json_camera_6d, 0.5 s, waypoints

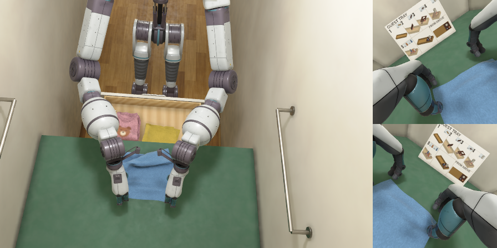R -278 291 1550, -8 39 92, 10 92 -39, 51, tips 22 22 153, 30 94 155, 6 94 154. L -72 305 1569, -14 40 91, 9 -91 41, 52, tips 21 -22 153, 30 -94 155, 6 -94 154. Base. Camera 2385, 11 -45 -88
{"right": {"position": [-0.278, 0.291, 1.550], "rotation": [0.992, -0.061, 0.110, 0.099, 0.917, -0.386], "gripper": 0.051, "thumb": [0.022, 0.022, 0.153], "index": [0.030, 0.094, 0.155], "middle": [0.006, 0.094, 0.154]}, "left": {"position": [-0.072, 0.305, 1.569], "rotation": [-0.986, -0.143, -0.090, 0.094, -0.907, 0.410], "gripper": 0.052, "thumb": [0.021, -0.022, 0.153], "index": [0.030, -0.094, 0.155], "middle": [0.006, -0.094, 0.154]}, "base": [0.000, 0.000, 0.000]}

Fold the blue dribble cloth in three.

{"right": {"position": [-0.277, 0.291, 1.543], "rotation": [0.992, -0.059, 0.113, 0.096, 0.930, -0.356], "gripper": 0.051, "thumb": [0.022, 0.022, 0.153], "index": [0.030, 0.094, 0.155], "middle": [0.005, 0.094, 0.154]}, "left": {"position": [-0.071, 0.306, 1.561], "rotation": [-0.986, -0.141, -0.091, 0.098, -0.924, 0.370], "gripper": 0.052, "thumb": [0.022, -0.022, 0.153], "index": [0.030, -0.094, 0.155], "middle": [0.006, -0.094, 0.154]}, "base": [0.000, 0.000, 0.000]}
